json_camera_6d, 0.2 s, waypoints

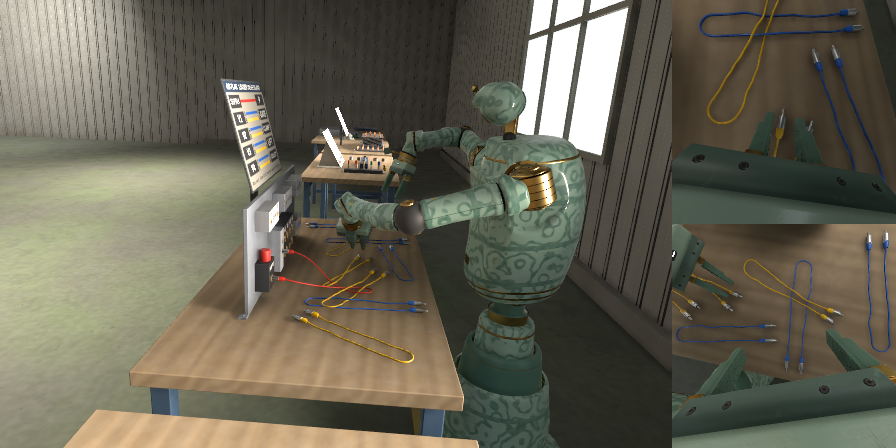R 209 -121 1820, -42 90 12, -32 -27 91, 110. L 77 75 1677, 18 63 76, 94 12 -32, 28. Base. Camera 1429, 4 -96 -27
{"right": {"position": [0.209, -0.121, 1.820], "rotation": [-0.850, -0.347, -0.397, -0.315, -0.269, 0.910], "gripper": 0.110}, "left": {"position": [0.077, 0.075, 1.677], "rotation": [0.296, -0.767, 0.569, 0.939, 0.124, -0.321], "gripper": 0.028}, "base": [0.000, 0.000, 0.000]}

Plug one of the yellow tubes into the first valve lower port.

{"right": {"position": [0.209, -0.121, 1.819], "rotation": [-0.850, -0.347, -0.397, -0.315, -0.269, 0.910], "gripper": 0.110}, "left": {"position": [0.076, 0.094, 1.683], "rotation": [0.283, -0.769, 0.574, 0.945, 0.120, -0.305], "gripper": 0.028}, "base": [0.000, 0.000, 0.000]}
